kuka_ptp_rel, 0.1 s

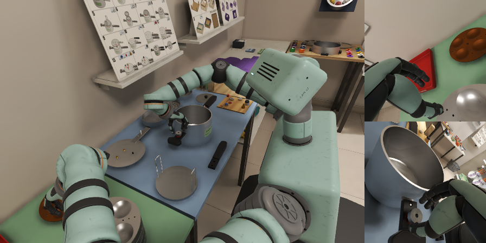R joints 122 35 -105 74 -117 142 -58, 527 -124 129, -1 1 -100, -54 -84 0, 37, tips 12 15 105, 20 64 105, 5 64 105. L joints 133 98 -110 111 -126 84 -138, 539 389 216, 0 0 -100, -91 -42 0, 44, tips 12 -11 105, 17 -67 105, 3 -68 105. Torso joints 166. Base. Camera 115 512 685, 43 -71 -56, -87 -49 -5

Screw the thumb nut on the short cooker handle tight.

R: PTP_REL {A1 1.12, A2 1.75, A3 0.07, A4 5.84, A5 -1.86, A6 -5.20, A7 -3.76}
R: GRIP(37.0)
L: GRIP(43.9)
